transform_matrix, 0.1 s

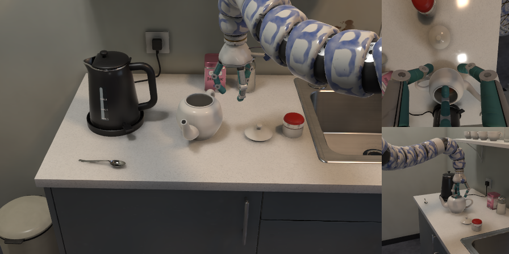R 738 -446 1074, -2 -6 -100, -4 100 -6, 55, tips 0 -35 147, 31 18 147, -31 18 147. Camera -9 420 1713, 61 -56 -56, -68 -73 -1
matrix: -0.999 -0.040 -0.016 0.738 -0.039 0.997 -0.060 -0.446 0.018 -0.059 -0.998 1.074; gripper: 0.055; thumb: 0.000 -0.035 0.147; index: 0.031 0.018 0.147; middle: -0.031 0.018 0.147

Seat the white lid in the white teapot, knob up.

matrix: -1.000 -0.012 -0.006 0.707 -0.012 1.000 -0.023 -0.494 0.006 -0.023 -1.000 1.044; thumb: 0.000 -0.036 0.147
